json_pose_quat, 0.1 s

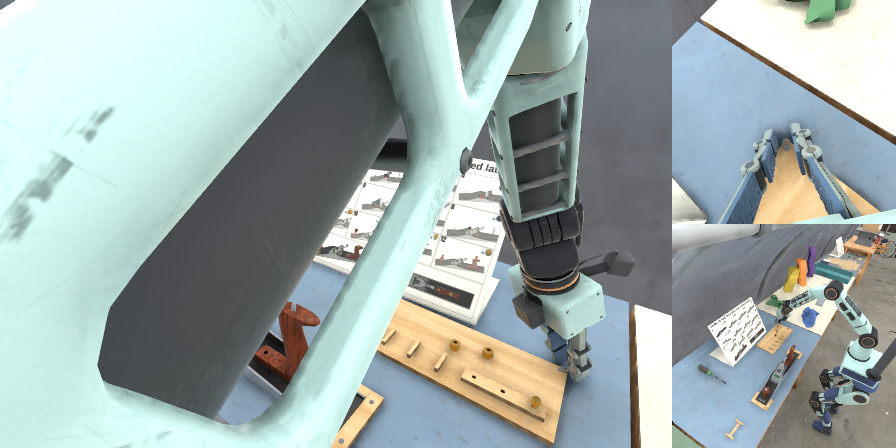R 692 -103 28, 38 -31 -87, -63 -77 0, 22. Base. Camera 136 -51 423, 75 53 -41, 59 -81 4
{"arm": {"position": [0.692, -0.103, 0.028], "rotation": [0.084, 0.910, -0.326, 0.241], "gripper": 0.022}, "base": [0.000, 0.000, 0.000]}

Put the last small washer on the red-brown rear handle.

{"arm": {"gripper": 0.010}}
